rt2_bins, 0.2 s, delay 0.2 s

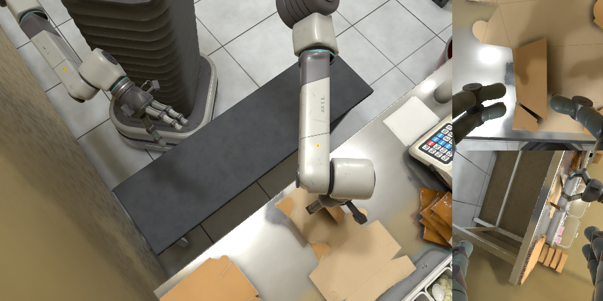R 449 212 60, 49 78 -39, -6 48 88, 126, tips 0 -75 146, 12 74 147, -12 74 147. L 558 634 31, -4 12 -99, 60 -79 -12, 45, tips 0 32 130, 12 -30 131, -12 -30 131. Camera 749 392 869, -32 -4 -95, -13 99 1

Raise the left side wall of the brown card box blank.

0 128 128 128 128 128 128 0 128 128 128 128 128 128 128 128 128 127 127 122 120 120 137 191 128 125 128 128 130 128 128 130 128
